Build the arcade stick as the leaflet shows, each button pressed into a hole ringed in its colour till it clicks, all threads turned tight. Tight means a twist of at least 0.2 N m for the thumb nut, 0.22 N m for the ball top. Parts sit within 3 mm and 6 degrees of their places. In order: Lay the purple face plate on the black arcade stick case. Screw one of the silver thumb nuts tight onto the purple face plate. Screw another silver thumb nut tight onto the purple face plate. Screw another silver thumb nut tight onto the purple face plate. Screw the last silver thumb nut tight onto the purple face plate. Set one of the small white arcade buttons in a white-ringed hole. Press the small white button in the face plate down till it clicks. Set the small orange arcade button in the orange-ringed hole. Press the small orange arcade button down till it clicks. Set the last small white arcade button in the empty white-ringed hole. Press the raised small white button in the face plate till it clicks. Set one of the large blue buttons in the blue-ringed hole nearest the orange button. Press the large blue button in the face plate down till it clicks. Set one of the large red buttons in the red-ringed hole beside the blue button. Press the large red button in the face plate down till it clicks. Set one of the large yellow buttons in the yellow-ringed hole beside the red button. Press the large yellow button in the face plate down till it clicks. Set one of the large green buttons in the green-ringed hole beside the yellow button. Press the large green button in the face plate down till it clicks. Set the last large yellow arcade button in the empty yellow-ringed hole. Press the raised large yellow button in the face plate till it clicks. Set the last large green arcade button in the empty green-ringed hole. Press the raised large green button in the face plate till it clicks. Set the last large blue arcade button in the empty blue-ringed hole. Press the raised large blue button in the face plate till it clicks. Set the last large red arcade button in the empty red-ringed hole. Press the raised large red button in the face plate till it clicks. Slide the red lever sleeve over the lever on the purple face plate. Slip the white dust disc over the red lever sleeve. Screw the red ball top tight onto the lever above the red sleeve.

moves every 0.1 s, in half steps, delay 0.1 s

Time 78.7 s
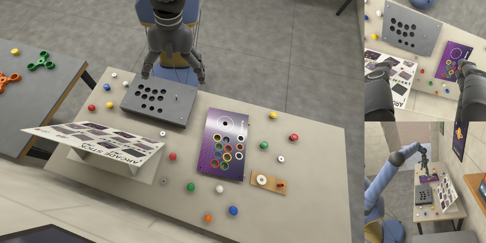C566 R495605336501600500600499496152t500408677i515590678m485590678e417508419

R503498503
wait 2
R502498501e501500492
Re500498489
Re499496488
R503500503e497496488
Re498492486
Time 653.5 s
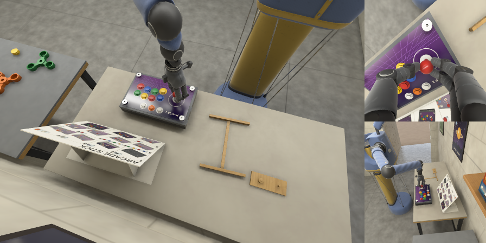C566 R493663356499600500546501411022t500478676i515522678m485523678e441542442

R502498501498548499500
R502496501500548500500
R503496499499550502500e500498500
R503496499499550502500
R503496499499550502500
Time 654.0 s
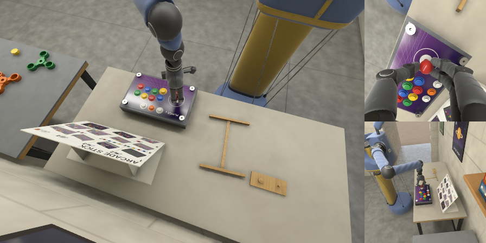C566 R493663356500600500505500400022t500477676i515522678m485523678e441542442

R502496501500550500500
R502496501498548499500
R502496501497548501500
R502496501499536502500
R502496501500498500500
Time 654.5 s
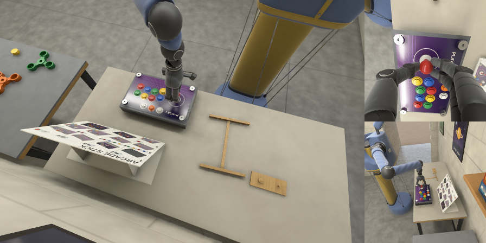C566 R494663356500600500467500406022t500478676i515521677m485523678e441544443

hold
hold
hold
hold
R504496502499514502500
R504496502499526502500
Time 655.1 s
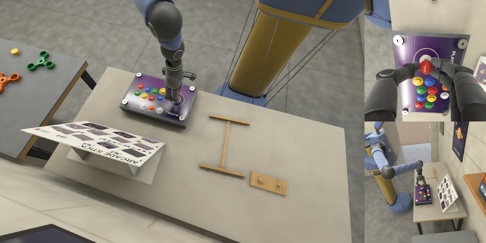C566 R494663356500600500467500406022t500478676i515522678m485523678e441544443

R504496502500522500500
hold
hold
hold
hold
Rt500511496i500491497m500490497
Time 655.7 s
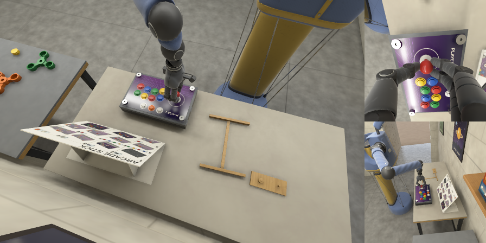C566 R494663356500600500457500410022t500478676i515522678m485523678e441545443

Rt500499500i500499500m500499500
Rt500498500i500501500m500501500
R502498501t500498500i500503500m500502500
Rt500497500i500504500m500503500
Rt500492500i500508500m500507500
Rt500490500i500510500m500509500
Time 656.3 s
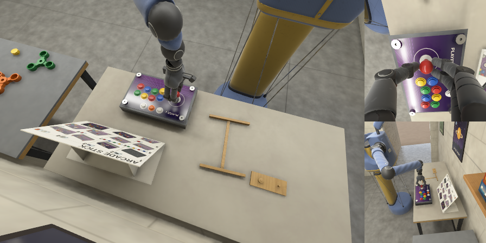C566 R494663356500600500456500410030t500473676i515526678m485527678e441545443

Rm500506500
Ri500504500
hold
R504490502
R504480502e498478504
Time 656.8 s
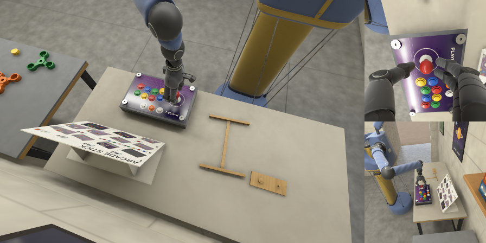C566 R494663356500600500456500410047t500464676i515534678m485534678e441545443

R502460501e498460505
R502436501
R505412504e499458517
R507392510e498454523
R510384517e500452529
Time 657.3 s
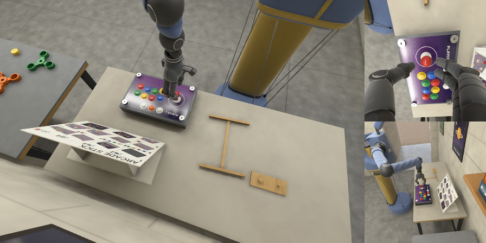C566 R494648356500600499456500410047t500464676i515534678m485534678e441533446

R512394527
R516418538502500501500e499468537
R519444550e499464541
R524472559e503456543
R523492561e502464545
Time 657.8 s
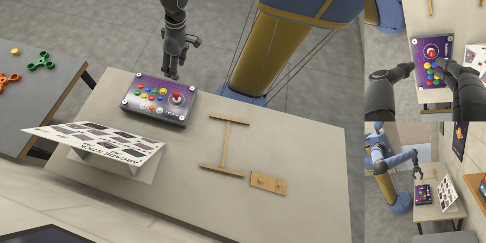C566 R497627366500600499456499410047t500464676i515534678m485534678e441522456

R522498554e503476538
R518502539e500494530
R513506525e498506523
R507504514
R504502506
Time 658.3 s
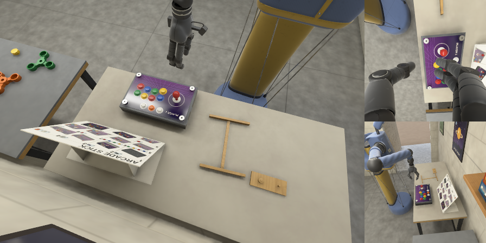C566 R501628376500600499456499410047t500464676i515534678m485534678e441519462

hold
hold
hold
hold
hold
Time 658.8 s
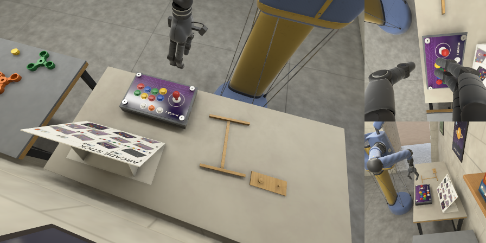C566 R501628377500600500456500410047t500464676i515534678m485534678e441519462

hold
hold
hold
hold
hold
